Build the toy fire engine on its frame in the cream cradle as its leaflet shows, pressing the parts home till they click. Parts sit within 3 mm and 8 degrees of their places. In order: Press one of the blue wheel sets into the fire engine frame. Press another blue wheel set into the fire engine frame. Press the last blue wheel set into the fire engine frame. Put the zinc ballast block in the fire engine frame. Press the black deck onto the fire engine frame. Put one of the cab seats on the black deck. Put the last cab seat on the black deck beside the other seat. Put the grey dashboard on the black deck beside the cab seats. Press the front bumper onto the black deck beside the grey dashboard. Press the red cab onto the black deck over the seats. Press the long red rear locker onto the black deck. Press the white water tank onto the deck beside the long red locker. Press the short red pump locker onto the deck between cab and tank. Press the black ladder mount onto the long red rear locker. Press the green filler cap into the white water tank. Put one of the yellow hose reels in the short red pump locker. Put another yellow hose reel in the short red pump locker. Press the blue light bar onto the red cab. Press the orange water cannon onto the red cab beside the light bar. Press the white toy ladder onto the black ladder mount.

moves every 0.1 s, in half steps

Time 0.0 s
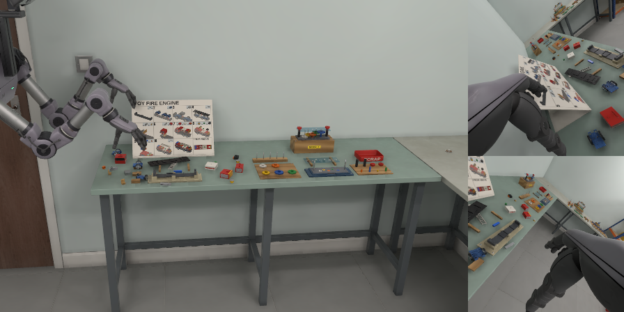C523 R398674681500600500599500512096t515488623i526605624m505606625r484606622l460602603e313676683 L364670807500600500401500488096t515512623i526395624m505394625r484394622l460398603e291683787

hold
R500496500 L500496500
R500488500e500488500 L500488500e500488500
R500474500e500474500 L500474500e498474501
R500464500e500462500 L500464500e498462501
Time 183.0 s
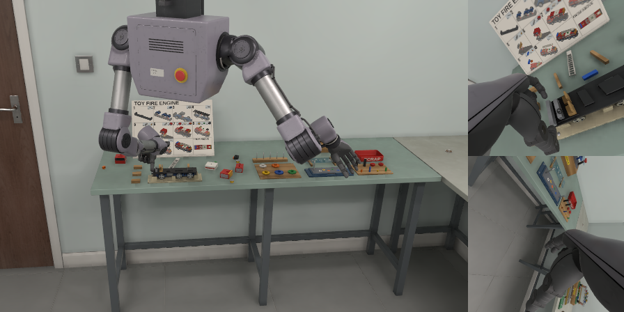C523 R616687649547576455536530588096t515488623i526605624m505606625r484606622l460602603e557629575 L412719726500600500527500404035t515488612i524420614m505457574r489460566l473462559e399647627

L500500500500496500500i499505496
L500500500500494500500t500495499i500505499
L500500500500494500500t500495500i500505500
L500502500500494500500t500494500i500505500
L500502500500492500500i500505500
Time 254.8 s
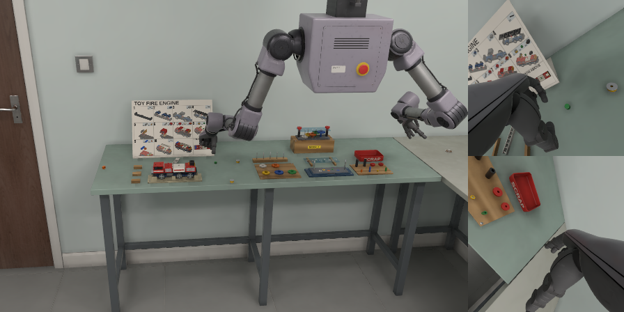C523 R726687759563576485487530594096t515488623i526605624m505606625r484606622l460602603e712630665 L479715769500600500532500405025t515484609i523431610m505456574r489460566l473462559e516650674

L524562539501494502500t501498499i500504499m500500499
L511558518502496499500t500501500i500501500m500501500
L504544505t500499500
L500526500
L498514499t500495499i500504498m500500499r500500499l500500499
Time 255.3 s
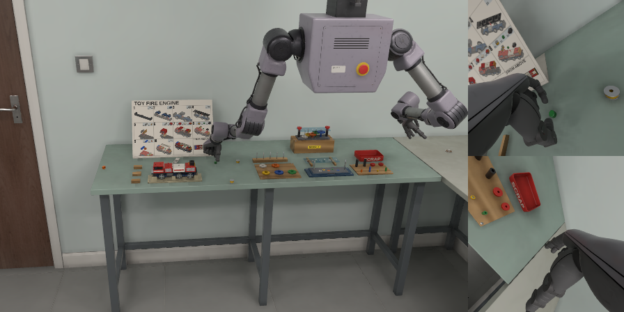C523 R726687759563576485486530594096t515488623i526605624m505606625r484606622l460602603e712629665 L483729776500600501536500407017t516477608i523433610m505457574r489460566l473462559e522649686

L498508499t500499500i500499500m500499500r500500501l500500501
Lt500499500r500500501
Ll500500501
hold
Lr500500499
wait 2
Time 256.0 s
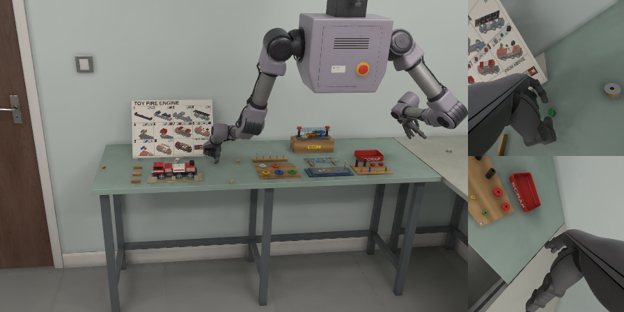C523 R726687759563576485486530594096t515488623i526605624m505606625r484606622l460602603e712629665 L483730776500600501536501407016t516475608i523433610m505456574r489460566l473462560e522649686

L502510499498500501500
L504520499
L504524499
L501522498
L500512500
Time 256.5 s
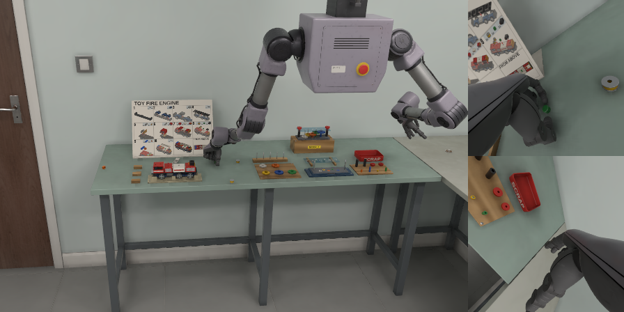C523 R726687759563576485486530594096t515488623i526605624m505606625r484606622l460602603e712629665 L484735776500600500536500407016t516475608i523432610m505456574r489460566l473462560e523649689

hold
L500502500
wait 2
L499500498t500497500i500503500
L499498498t500495500i500504500
Li500504500
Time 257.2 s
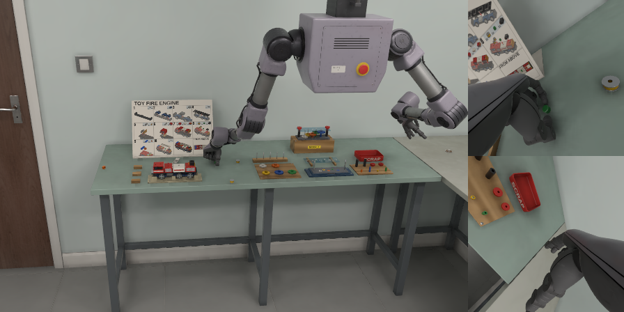C523 R726687759563576485486530594096t515488623i526605624m505606625r484606622l460602603e712629665 L483735776500600500536500407011t516472608i522436609m505456574r489460566l473462560e523648689

Li500504500
Lt500498500i500504500
Li500504500
Lt500498500i500504500
L500498500t500497500i500504500
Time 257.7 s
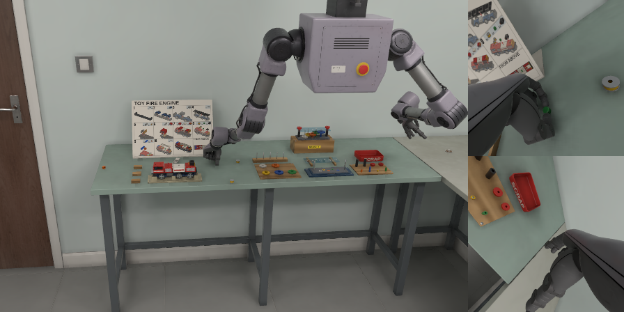C523 R726687759563576485486530594096t515488623i526605624m505606625r484606622l460602603e712629665 L483735776500600500536500407005t516469608i522442609m505456574r489460566l473462560e523648689

L500490500t500496500i500504500
L500480500t500500499i500501500
L500462500t501498498i500502498m500500499r500500499l500500499
L498444499t501495498i500505497m500500497r500500497l500500497
L491424492t501494498i500505497
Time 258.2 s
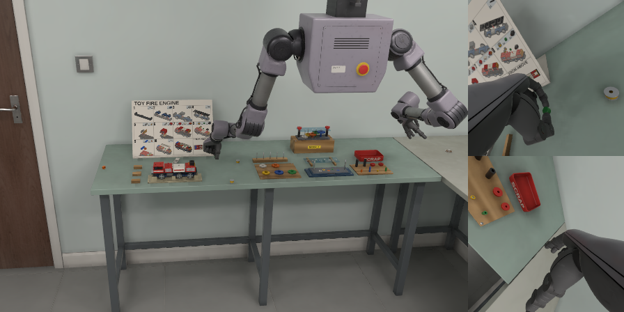C523 R726687759563576485486530594096t515488623i526605624m505606625r484606622l460602603e712629665 L483727776500600500536500407003t516468608i522443609m505456573r489460565l473462559e522650684

L482410482t501493498i500506497m500500497r500500497
L463416459m500500497r500500497l500500498
L442436436m500500497l500500498
L429464419m500500497r500500497l500500498
L421484412i499506497m500500497r500499497l500500498
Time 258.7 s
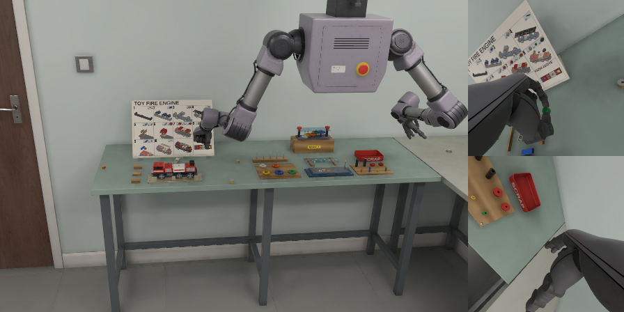C523 R726687759563576485486530594096t515488623i526605624m505606625r484606622l460602603e712629665 L470708761500600500536500407002t515467608i522443609m505456568r489460560l473462555e508647665

L421498412500500500500
L420500411m500500497r500499498l500499498
L420502411
L423504414m500500497r500499498l500499498
L427510419
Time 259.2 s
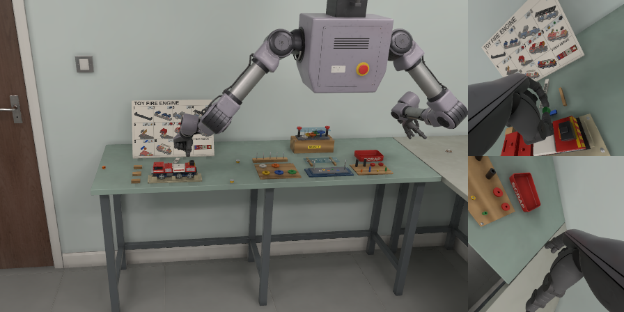C523 R726687759563576485486530594096t515488623i526605624m505606625r484606622l460602603e712629665 L449709737500600500536500407002t515467608i522443609m505456564r488458557l473461552e488632646

L438518430
L464522460m500499499r500499499l500499499
L485524484
L497520497
L499514498
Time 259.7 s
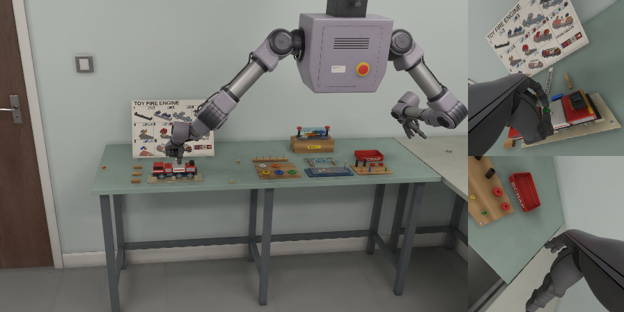C523 R726687759563576485486530594096t515488623i526605624m505606625r484606622l460602603e712629665 L442714730500600500536500407003t515467608i522443609m505455563r488457555l472460551e485628643

L499508498
hold
L500502500
hold
hold
L500500500
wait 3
L499500504
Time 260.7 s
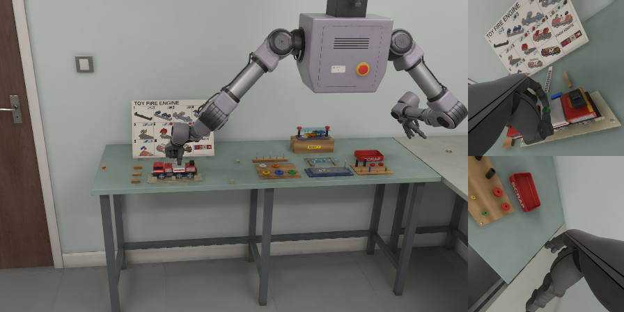C523 R726687759563576485486530594096t515488623i526605624m505606625r484606622l460602603e712629665 L442715729500600500536500407003t515467608i522443609m505455563r488457555l472460551e485629644

L500502508
L502506506
L501512502
L500514500
L500512500
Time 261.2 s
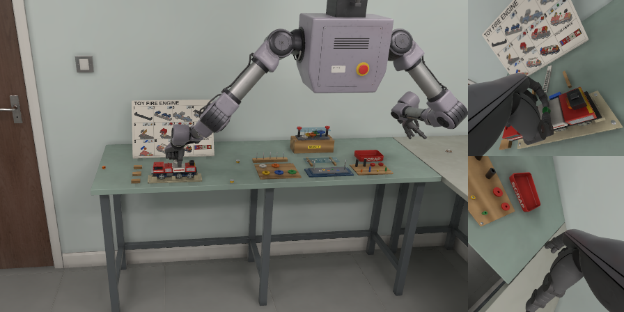C523 R726687759563576485486530594096t515488623i526605624m505606625r484606622l460602603e712629665 L442718730500600500536500407003t515467608i522443609m505455563r488457555l472460551e487631646

L500506500
hold
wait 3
Lt501497499i500503498
Lt500501500i500501500
Li500499500
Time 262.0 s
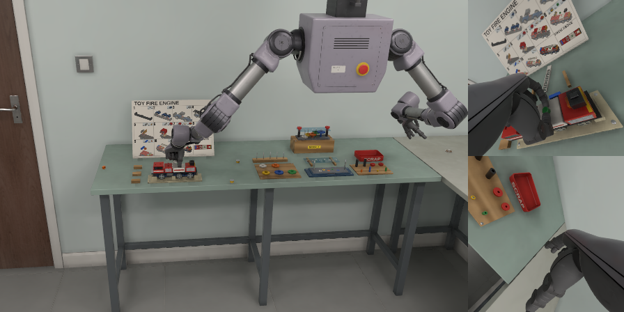C523 R726687759563576485486530594096t515488623i526605624m505606625r484606622l460602603e712629665 L442718730500600500536500407003t515467608i522443609m505455563r488457555l472460551e487631646

L500500500
Lt500501500i500498500
hold
Lt500504500i500496500
hold
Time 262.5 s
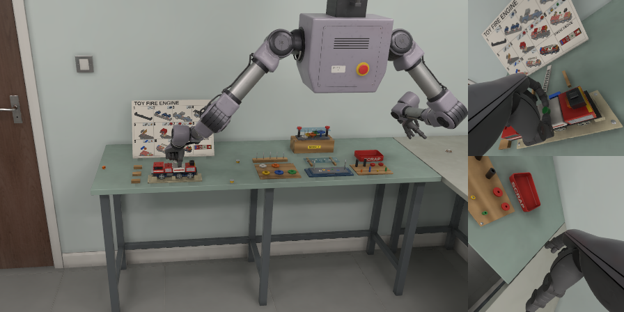C523 R726687759563576485486530594096t515488623i526605624m505606625r484606622l460602603e712629665 L442718730500600500536500407007t515470608i522441609m505455563r488457555l472460551e487631646

Lt500502500i500497500m500501502r500501502l500501502
Lt500499500i500498500m500501506r500501505l500501504
Lr500501506l501502505
L500498500m500500506r500501505l500501505
L500494500m500500506r500501505l500501504
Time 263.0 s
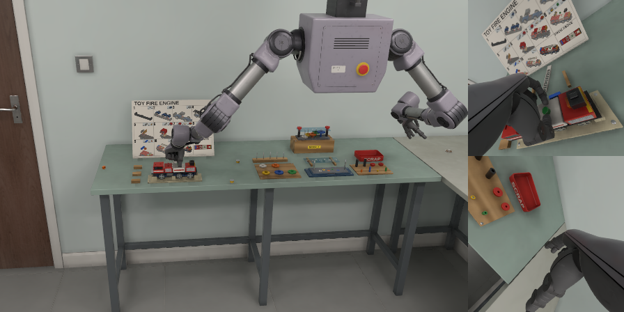C523 R726687759563576485486530594096t515488623i526605624m505606625r484606622l460602603e712629665 L442718730500600500536500407009t515471608i522437609m505456568r488458561l473462556e487631646

L500488500r500501504l500500503
L500486500m500500503r500501503
L500488500r500501502
L500492500m500500501
hold
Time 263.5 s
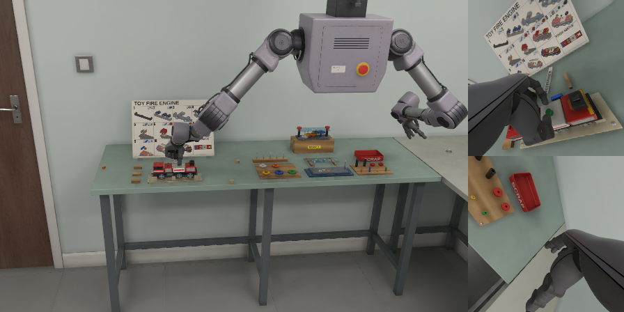C523 R726687759563576485486530594096t515488623i526605624m505606625r484606622l460602603e712629665 L442715730500600500536500407009t515470608i522437609m505456574r489460566l473462559e486629645

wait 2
Lt501497500i500503500
Lt501495500i500504500
L499502498i499504500
Li500504500
Lt500498500i500504500
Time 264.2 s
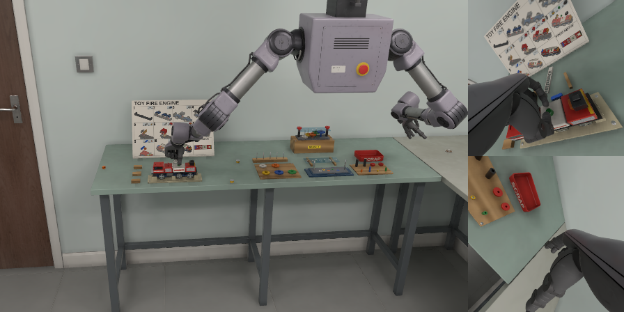C523 R726687759563576485486530594096t515488623i526605624m505606625r484606622l460602603e712629665 L442715730500600500536500407003t516466608i522441609m505456574r489460566l473462559e486629644

L500502500i500504500
L500502500502502499500t500497500i500504500
L500502500t500497500i500504500
L499504498t500496500i500504500
L500510500t500496500i500504500
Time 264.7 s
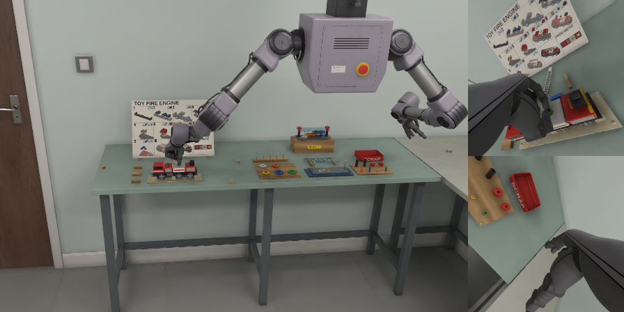C523 R726687759563576485486530594096t515488623i526605624m505606625r484606622l460602603e712629665 L442716730500600501535501406000t516462608i521448609m505456574r489460566l473462559e486629645

L501516498
L503522495t500497501
L504528493
L507534490
L509536489
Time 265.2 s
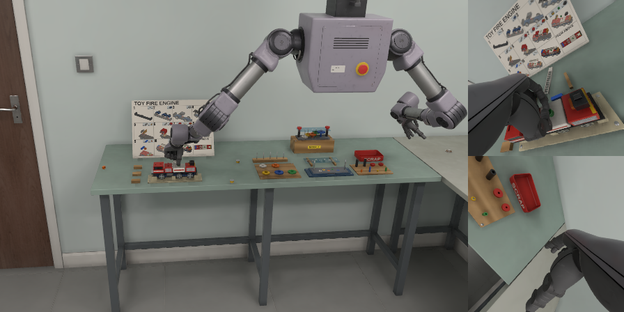C523 R725687759563576485486530594096t515488623i526605624m505606625r484606622l460602603e712629665 L441717731500600502535502406000t516460606i521450608m505456574r489460566l473462559e486630646

Lt500499502
hold
L509534489498498501500t500500501i500501500m500500499r500500499
Lt501495499i500505498m500500497r500500497l500500498
Lt501491498i499508496
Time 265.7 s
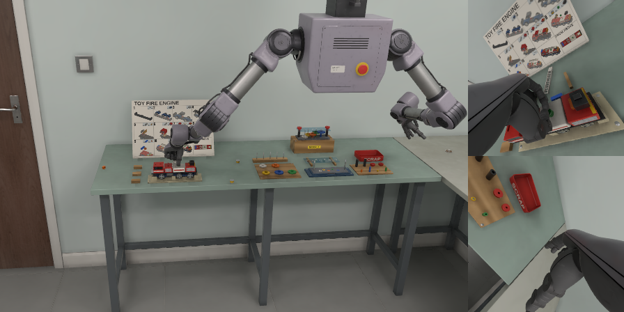C523 R725687759563576485486530594096t515488623i526605624m505606625r484606622l460602603e712630665 L441717731499600501535502406000t516461604i521450606m505456573r489460565l473462559e487631646

L509530487m500500497l500500498
L509520487t501494500i500504499m500500499
L507508490t500500503i500497502m500500502r500500502l500500501
L506498492t500504505i501492504m500500503r500500503l500500502
L505490494t500506504i501492504m500500503
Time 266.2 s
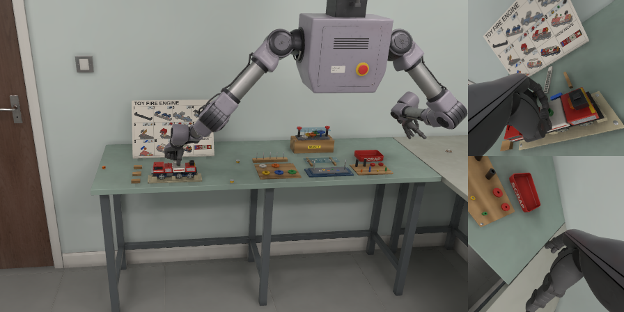C523 R726687759563576485486530594096t515488623i526605624m505606625r484606622l460602603e712629665 L442717730500600501535501406000t516460606i521448607m505456573r489460565l473462558e486630645

L502490499i501492503
Li500497501l500500501
hold
Li500501499
L500498500t500502500i500500499
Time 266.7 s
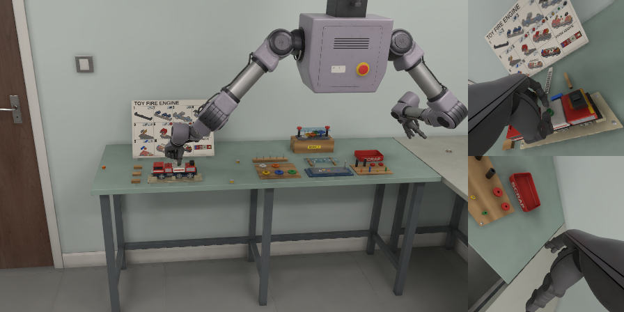C523 R726687759563576485486530594096t515488623i526605624m505606625r484606622l460602603e712629665 L442715730499600501535501406002t516465608i522441610m505456574r489460566l473462560e486629644

L500482500t500505500i501496500
L506466498t500508500i501492500
L534456494t500510501i501490500
L568456491t500508500
L601472488
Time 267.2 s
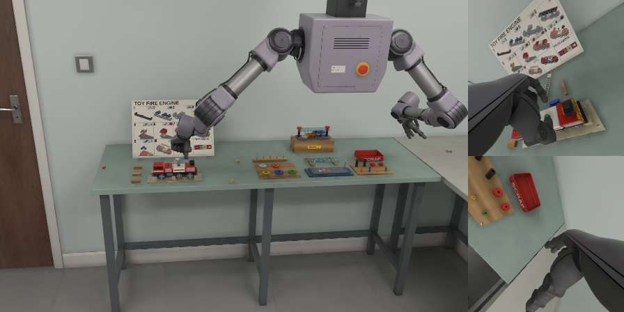C523 R726687759563576485486530594096t515488623i526605624m505606625r484606622l460602603e712629665 L452706729499600500535501406018t516476608i523431609m505456574r489460566l473462560e482623637

L617488487499502498500
L629498486
L629500486
L629504484500502500500
L625510485
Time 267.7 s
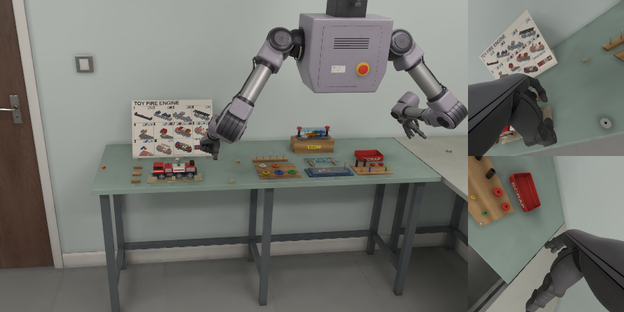C523 R726687759563576485487530594096t515488623i526605624m505606625r484606622l460602603e712629665 L486705725499600500534501406019t516477608i523430609m505456574r489460566l473462560e501632625

L613534488499502498500
L595562491
L562586492499502498500
L532596495
L508576500
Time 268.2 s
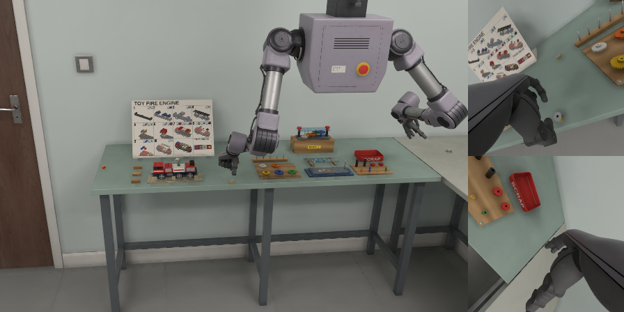C523 R726687759563576485487530594096t515488623i526605624m505606625r484606622l460602603e712629665 L504724723500600500533500406019t516477608i523430609m505456574r489460566l473462560e531644627

L500548500
L499528498
L500514500
hold
hold
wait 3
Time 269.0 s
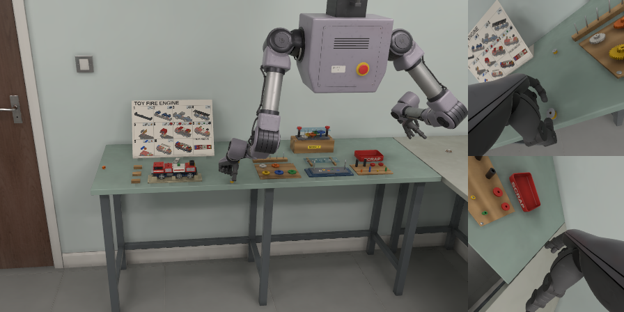C523 R726687759563576485486530594096t515488623i526605624m505606625r484606622l460602603e712629665 L504730723500600500533500406019t516477608i523430609m505456574r489460566l473462560e533646630

L499510496
L498522494
L499526496
L500522500
L501512502
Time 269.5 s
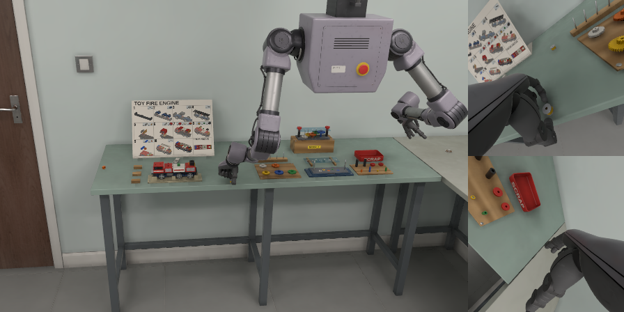C523 R726687759563576485486530594096t515488623i526605624m505606625r484606622l460602603e712629665 L503734722500600500533500406019t516477608i523430609m505456574r489460566l473462560e533647632

hold
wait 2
Lt500497500i500503500
Lt500495500i500505500
hold
Li500505500
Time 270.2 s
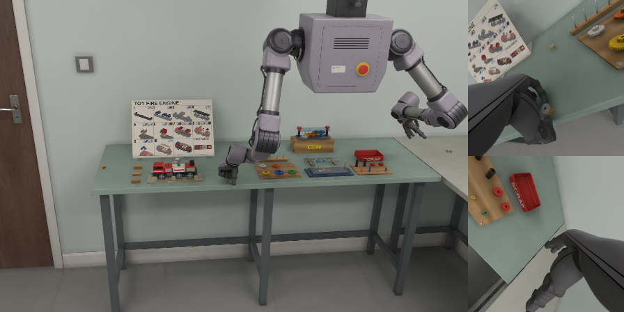C523 R726687759563576485486530594096t515488623i526605624m505606625r484606622l460602603e712629665 L503735722500600500533500406013t516473608i523435609m505456574r489460566l473462560e533647632

Li500505500
Lt500499500i500505500
Lt500498500i500505500
Lt500497500i500505500
Lt500501500i500501500
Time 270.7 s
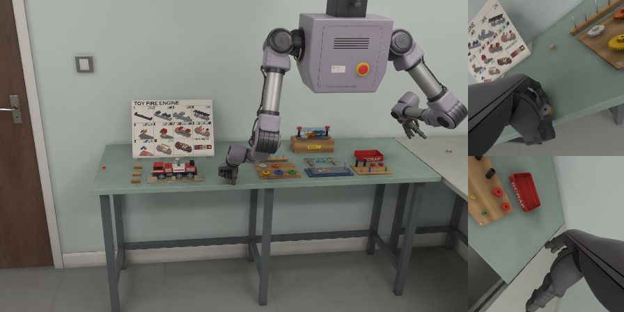C523 R726687759563576485486530594096t515488623i526605624m505606625r484606622l460602603e712629665 L503735722500600500533500406008t516472608i522440610m505456574r489460566l473462560e533647632

Lt500498499i500502499m500500499r500500499l500500499
Lt501495498i500504497m500500497r500500497l500500497
Lt501493498i500505497
Lm500500497r500500497
Lt501493498i500506497m500500497r500500497l500500498
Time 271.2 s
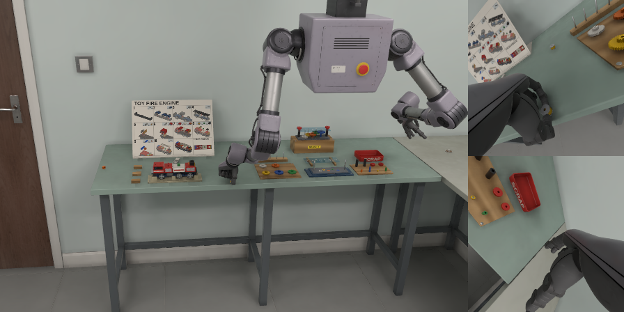C523 R726687759563576485486530594096t515488623i526605624m505606625r484606622l460602603e712629665 L503735722500600500533500406007t515470608i522442609m505456571r489460563l473462557e533647632

Lm500500497l500500498
Li499507497m500500497r500500497l500500498
Lm500500497r500499497l500500498
hold
L500496500m500500497r500499498l500499498
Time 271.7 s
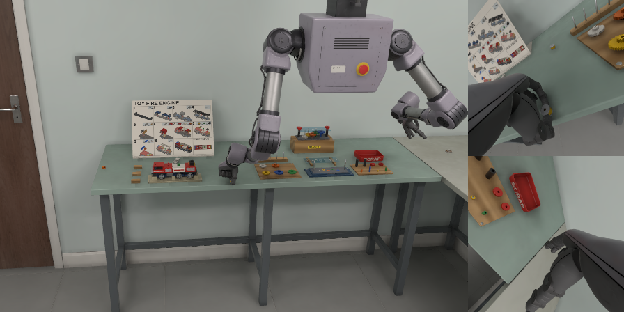C523 R726687759563576485486530594096t515488623i526605624m505606625r484606622l460602603e712629665 L503735722500600500533500406006t515470608i522442610m505456566r488459558l473462554e533647632

L500486500
L500468500t501493497m500500497r500499498l500499498
L500450500
L496428499
L490408501500498500500m500499499r500499499l500499499
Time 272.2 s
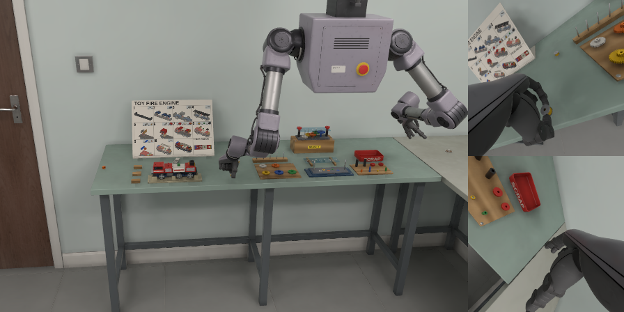C523 R726687759563576485486530594096t515488623i526605624m505606625r484606622l460602603e712629665 L503724722500600500533500406006t515470608i522442610m505456563r488458556l473461552e531644627

L468400503500492500500
L438414508498486501500
L408438512500482500500
L387466514500478500500
L381490513500476500500
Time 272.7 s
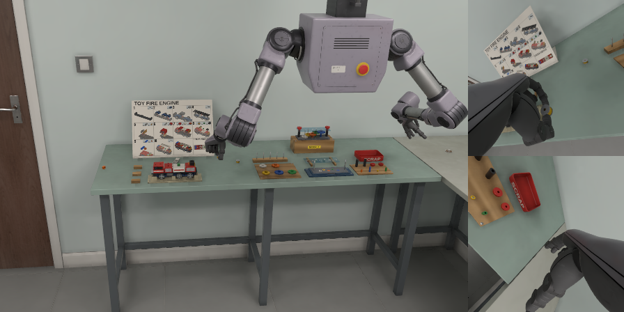C523 R726687759563576485486530594096t515488623i526605624m505606625r484606622l460602603e712629665 L488705724500600500543500410007t515470608i522442610m505455562r488457556l472460551e507635625

L382498515500476500500
L381500513500476500500
L375500515501474502500
L377500514501474502500
L379502514501476502500
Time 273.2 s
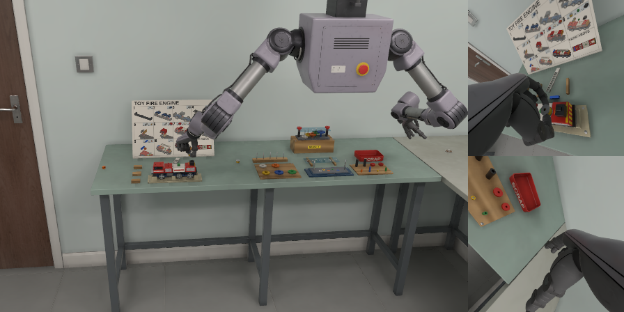C523 R726687759563576485486530594096t515488623i526605624m505606625r484606622l460602603e712629665 L453705728501600500565499424007t515470608i522442610m505455562r488457556l472460551e488627635

L385510512499476502500
L399522510499478502500
L429530508501486502500
L468532503501494502500
L492528502
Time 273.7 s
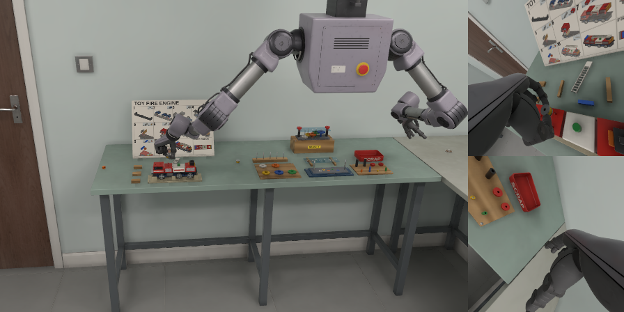C523 R726687759563576485486530594096t515488623i526605624m505606625r484606622l460602603e712629665 L430710731500600500576500434007t515470608i522442610m505455562r488457556l472460551e486630648

L502520501
L502512499500500500500
L500508500
hold
L500502500
